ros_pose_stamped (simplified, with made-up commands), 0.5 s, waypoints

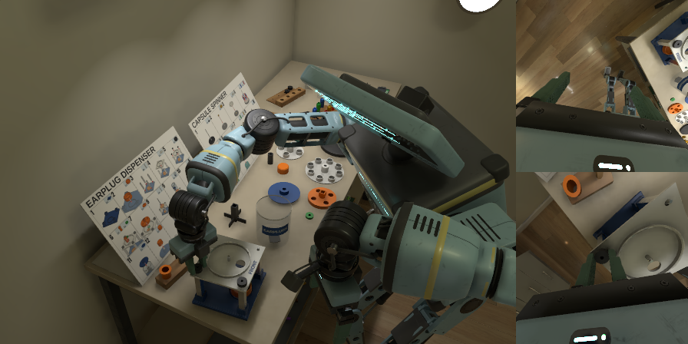R 610 -27 153, -1 0 -100, -88 -48 1, 25. L 398 291 356, 0 -1 -100, 0 -100 1, 110. Base. Camera 634 701 1048, -19 -75 -63, -97 24 1
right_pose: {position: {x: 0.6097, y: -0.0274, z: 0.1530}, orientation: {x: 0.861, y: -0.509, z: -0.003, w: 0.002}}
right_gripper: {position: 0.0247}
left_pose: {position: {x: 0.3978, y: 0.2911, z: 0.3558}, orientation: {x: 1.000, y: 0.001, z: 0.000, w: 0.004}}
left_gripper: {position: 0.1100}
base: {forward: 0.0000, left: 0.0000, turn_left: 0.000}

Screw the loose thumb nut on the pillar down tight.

right_pose: {position: {x: 0.6103, y: -0.0277, z: 0.1532}, orientation: {x: 0.566, y: -0.825, z: -0.004, w: 0.001}}
right_gripper: {position: 0.0397}
left_pose: {position: {x: 0.3974, y: 0.2912, z: 0.3556}, orientation: {x: 1.000, y: 0.000, z: 0.000, w: 0.000}}
base: {forward: 0.0001, left: 0.0000, turn_left: 0.000}
